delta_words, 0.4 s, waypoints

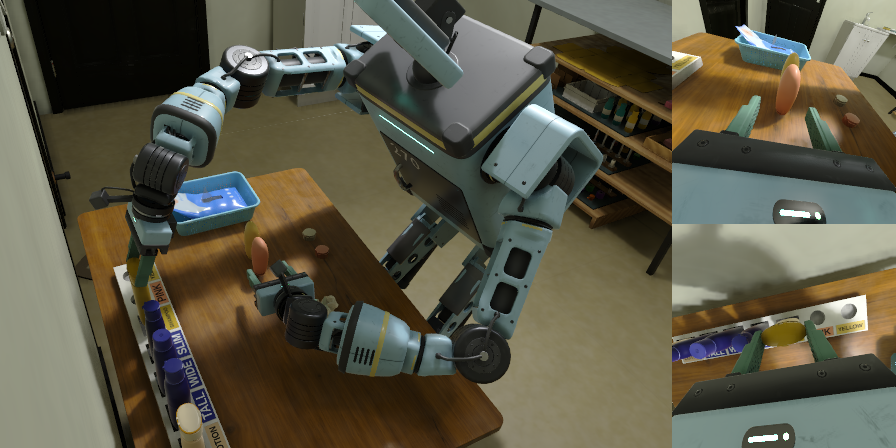R -306 731 753, -28 95 -16, -47 1 88, 56. L -82 835 873, -41 24 88, 91 0 42, 64. Base. Camera 1598, 5 62 78, 100 -7 0

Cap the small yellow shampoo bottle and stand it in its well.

R right 1 down 5 tipleft 1 close 10 L right 0 B500500500
